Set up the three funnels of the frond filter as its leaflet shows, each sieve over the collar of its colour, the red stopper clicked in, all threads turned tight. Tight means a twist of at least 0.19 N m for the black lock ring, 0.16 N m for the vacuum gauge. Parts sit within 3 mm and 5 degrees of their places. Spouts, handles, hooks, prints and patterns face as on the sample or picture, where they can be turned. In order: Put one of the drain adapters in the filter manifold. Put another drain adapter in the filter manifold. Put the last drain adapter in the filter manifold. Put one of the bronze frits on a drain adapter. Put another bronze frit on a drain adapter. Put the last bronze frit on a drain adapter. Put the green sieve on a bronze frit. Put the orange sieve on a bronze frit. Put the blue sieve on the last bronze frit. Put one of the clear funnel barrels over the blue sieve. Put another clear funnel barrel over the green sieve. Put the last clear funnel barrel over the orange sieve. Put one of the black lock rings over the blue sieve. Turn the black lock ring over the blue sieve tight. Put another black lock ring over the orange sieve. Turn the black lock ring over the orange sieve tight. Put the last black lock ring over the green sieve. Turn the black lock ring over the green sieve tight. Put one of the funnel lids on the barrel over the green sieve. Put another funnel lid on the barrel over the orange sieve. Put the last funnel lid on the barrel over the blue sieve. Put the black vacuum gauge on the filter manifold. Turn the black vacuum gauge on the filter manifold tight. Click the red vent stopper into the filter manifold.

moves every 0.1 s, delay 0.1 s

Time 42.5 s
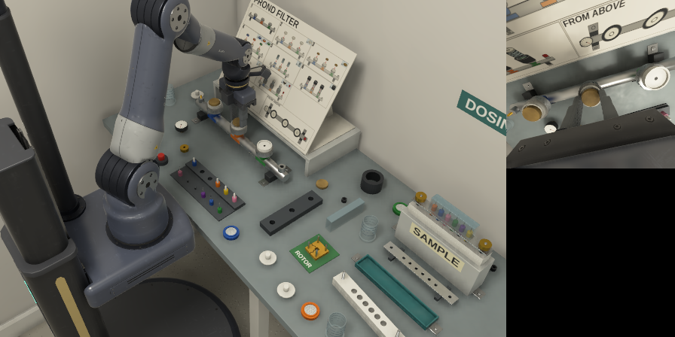C546 R487756548501600500560500420033e451641496

R500500499
hold
hold
R500500499500500500513
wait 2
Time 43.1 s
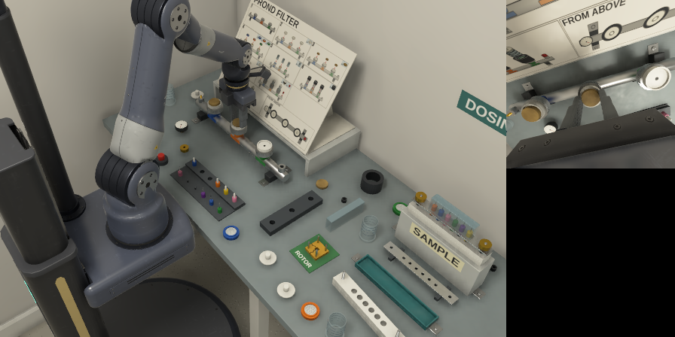C546 R487756548501600500560500420033e451641496

hold
R500497499
R500491499
R506487491500498500500
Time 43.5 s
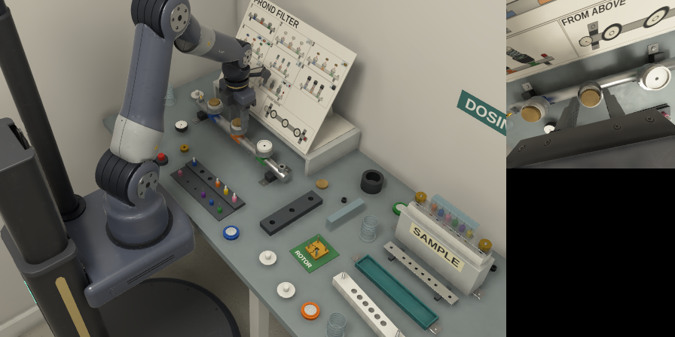C546 R487756547501600500560500420046e451641496

R516487477500494500500
R524490464500489500500
R530495457500486500500
R533499455500484501500
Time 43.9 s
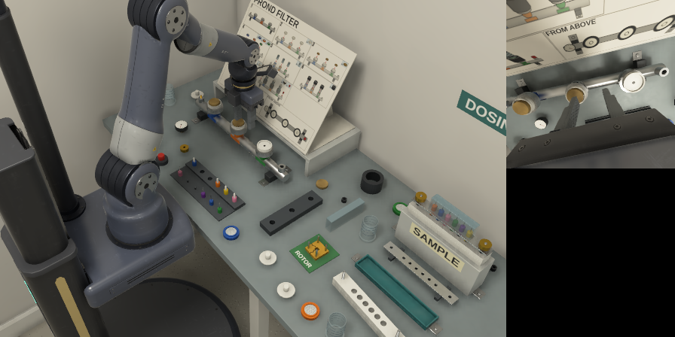C546 R493751539501600500567500426046e451638489

R537500456499481500500
R540501460499480500500
R544502465500478500500
R549502470500477500500
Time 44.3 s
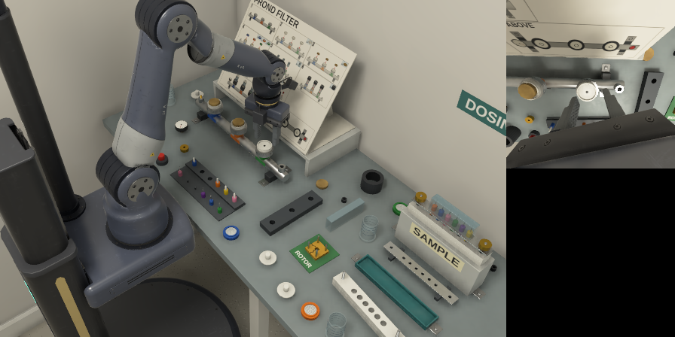C546 R509751520500600500584500446046e457638482

R552502476499477500500
R553506481499478499500
R551514483500479499500
R543524486500480500500
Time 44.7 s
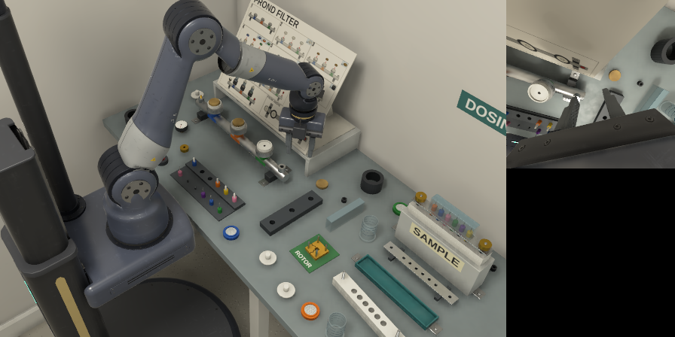C546 R534753508500600500598500482046e474646480

R529533491499483500500
R515532496500485499500
R506523499500488499500
R501513500500492499500
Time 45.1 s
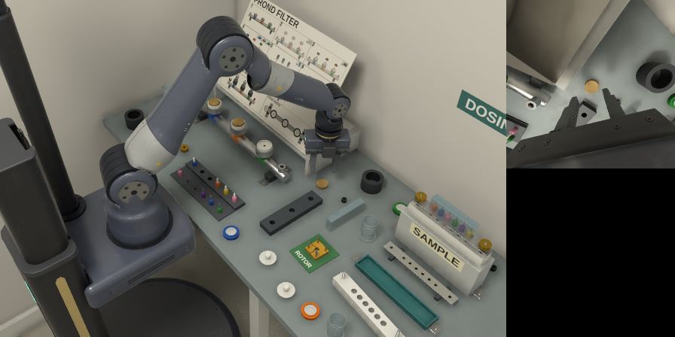C546 R545765504499600500600501504046e483653482

R499505500500496499500
hold
hold
hold
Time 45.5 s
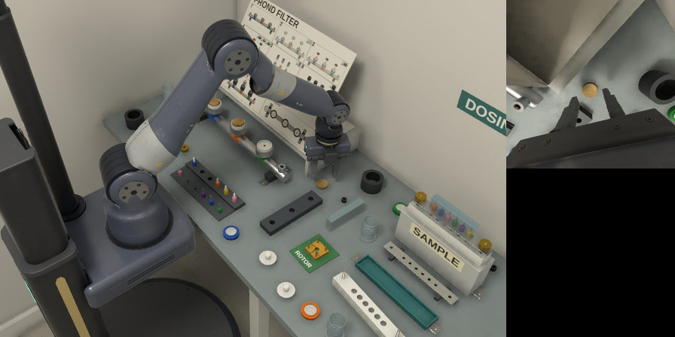C546 R545768504500600500599500512046e485655482

hold
hold
R499499500
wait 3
R499506500
R499512500
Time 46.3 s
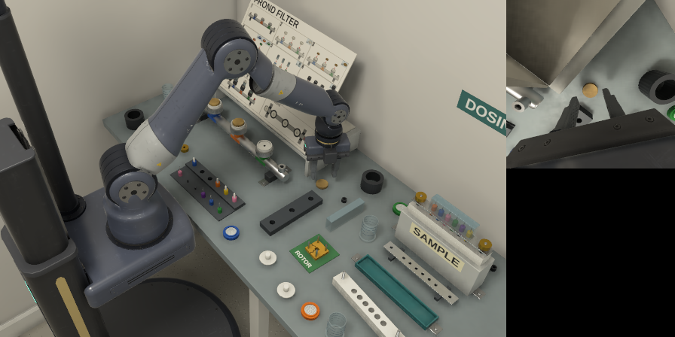C546 R545768504500600500599500512046e485654482

R499515500
R499514499
R499512499
R500507499
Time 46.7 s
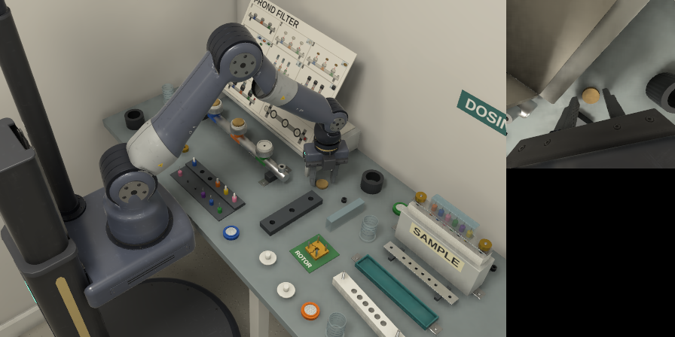C546 R545775504500600500599500512046e488657483

hold
R499500500
hold
hold
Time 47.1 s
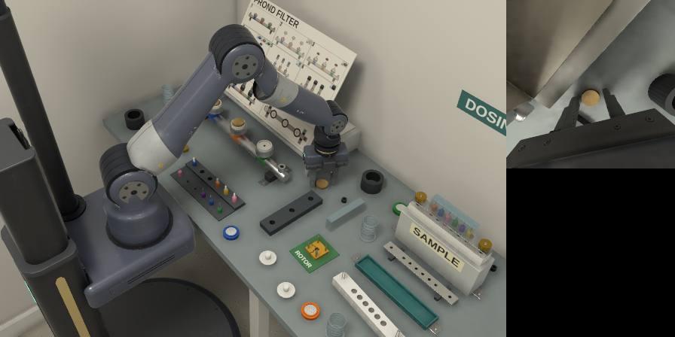C546 R545776504500600500599500512046e489658484

R499499499500500500485
hold
hold
hold
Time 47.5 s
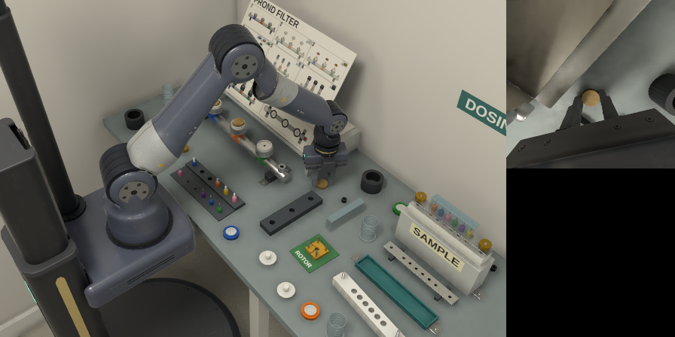C546 R545776504500600500599500512033e488658484

R500499500
R500493500500501500500
R499485499500503500500
R495472499500508500500
R490462499500514500500
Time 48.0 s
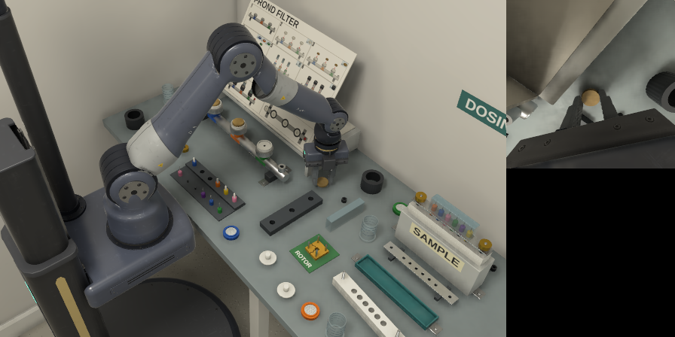C546 R544772504500600500600500508033e485655483

R476458498500519500500
R462463497500523500500
R452472500500526500500
R448482506500528500500
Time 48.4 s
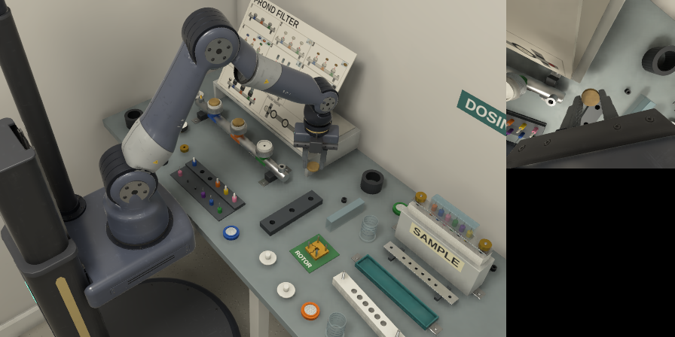C546 R535757504500600500598500482033e474645480

R449485519500529500500
R456486530500528500500
R464490536500527501500
R473495534500524501500
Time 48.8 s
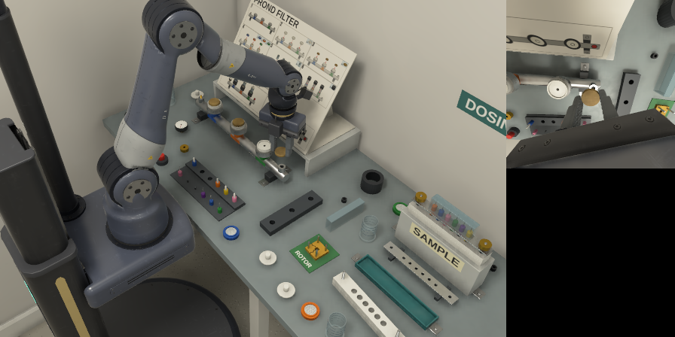C546 R514750512501600499582499443033e458637479

R482501525500520500500
R491506514501515500500
R496505505501508500500
hold
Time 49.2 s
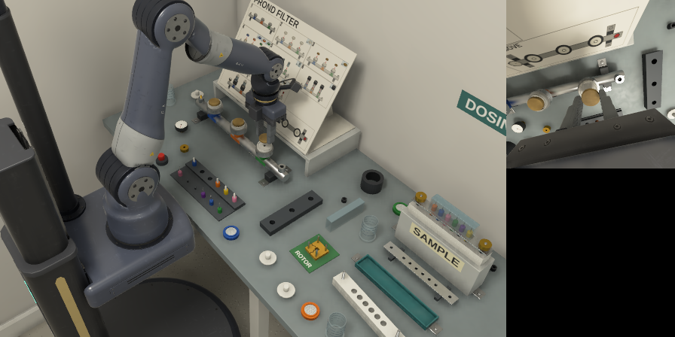C546 R505750523500600499561499421033e455637483

hold
hold
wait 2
R501500499
hold
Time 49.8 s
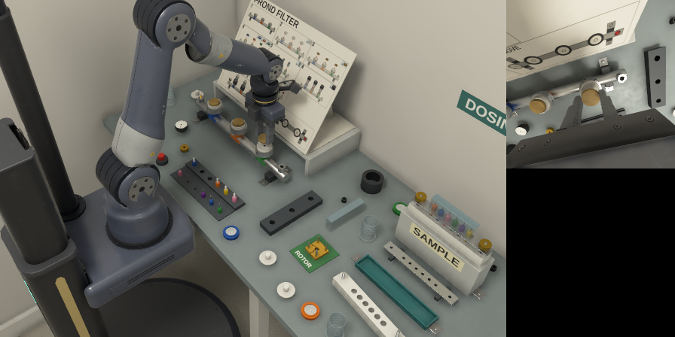C546 R505750523500600500560500420033e455637483

hold
hold
R499505500
R499511501
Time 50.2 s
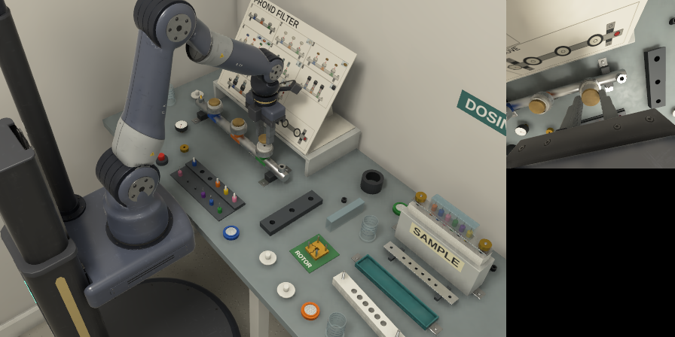C546 R505751523500600500560500420033e455637483

R499512501
R500509500
R500506499
R500504499
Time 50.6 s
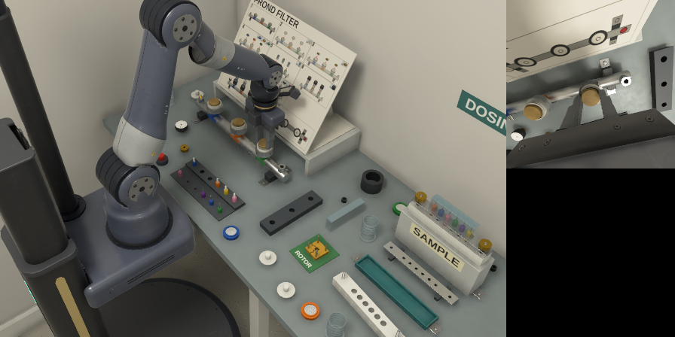C546 R505756524500600500560500420033e457639485

hold
hold
R500500499500500500521
hold
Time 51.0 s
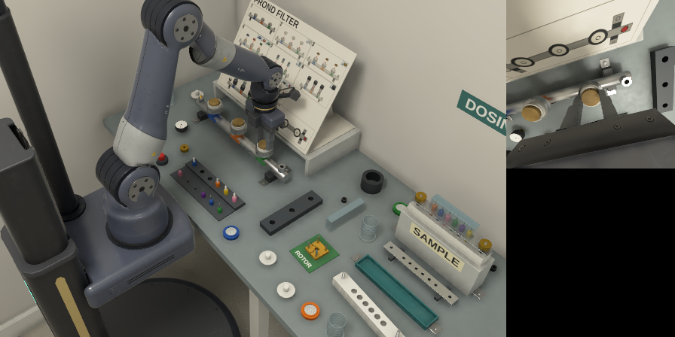C546 R505756524500600500560500420035e458639486

hold
hold
hold
hold
R500498500
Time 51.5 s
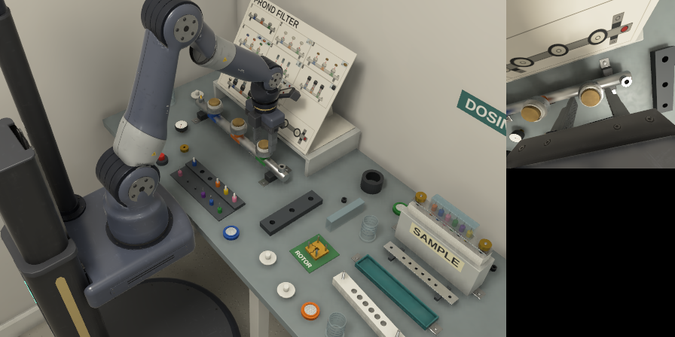C546 R505756524500600500560500420054e458639486

R501493499
R504488496
R517488485500499500500
R532491473500497501500
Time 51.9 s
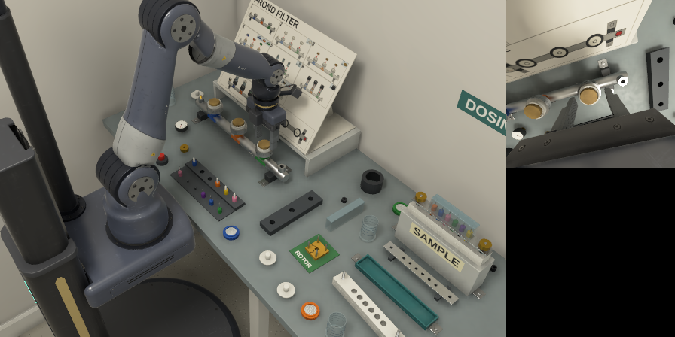C546 R507753522500600500560500420054e457638485

R542497465500495501500
R545501462500495500500
R548502462500494500500
R549503464500493500500
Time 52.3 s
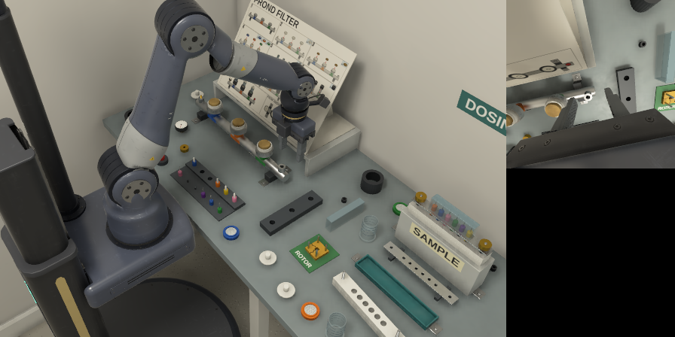C546 R525752507499600500566501425054e464640480

R551504466500492499500
R553504469500492499500
R555504474499492500500
R557504478499492499500
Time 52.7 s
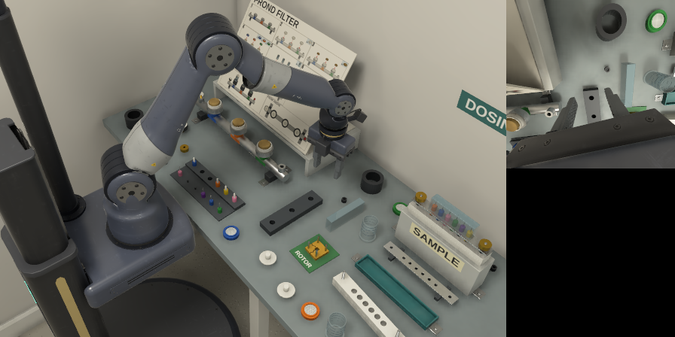C546 R548753493499600500574501433054e478647475

R559504481500492499500
R558505485500492499500
R559508487500492499500
R557511489500493500500
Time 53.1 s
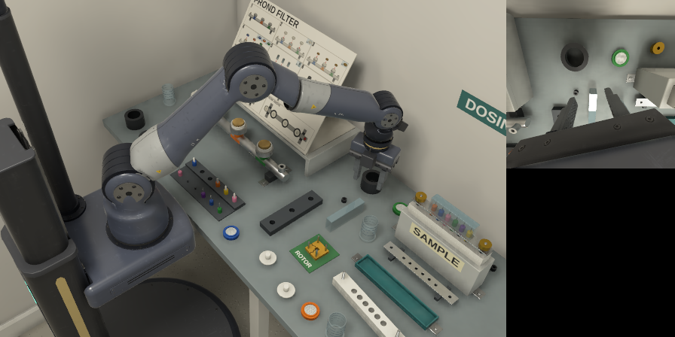C546 R577756484499600500583500444054e499667472

R549519491500494500500
R540526493500495499500
R524523496500496499500
R510516498500496499500
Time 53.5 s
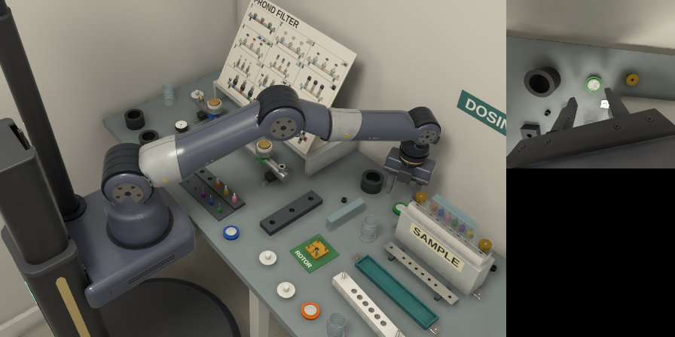C546 R594766480499600500587501451054e512691471

R502507500
hold
R499500500
hold
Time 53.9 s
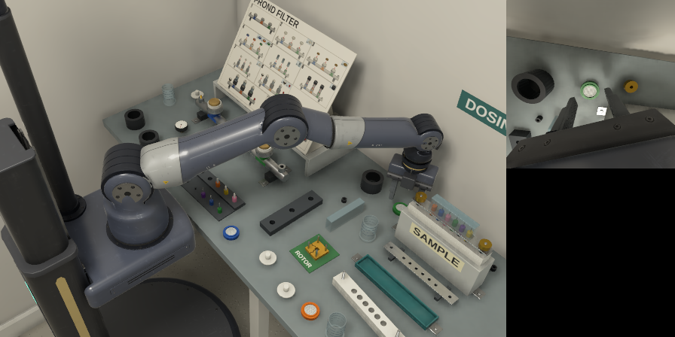C546 R594768480499600500588501453054e513693471

R499499500
hold
hold
R498498501
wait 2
